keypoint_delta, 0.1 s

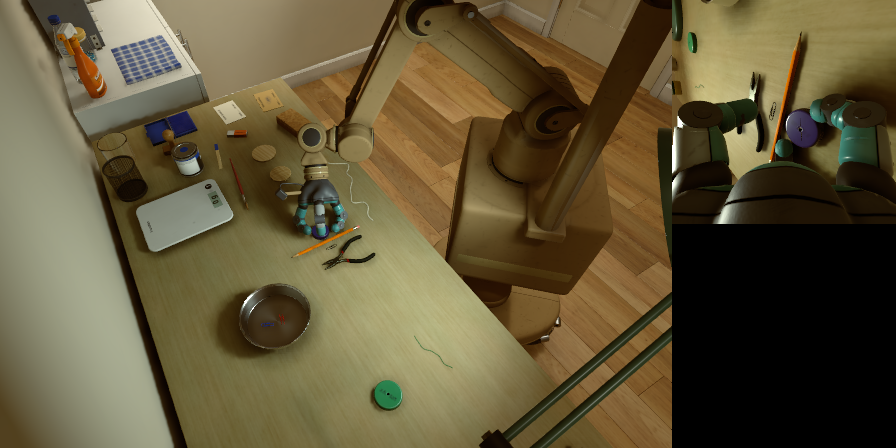R -72 830 663, 6 68 -73, -6 73 68, 60, tips 0 -40 115, 35 20 114, -35 20 115. Camera 1608, -3 77 63, 100 4 0

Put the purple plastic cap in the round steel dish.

R502505499498513513500485488t500511495i490494495m510494495
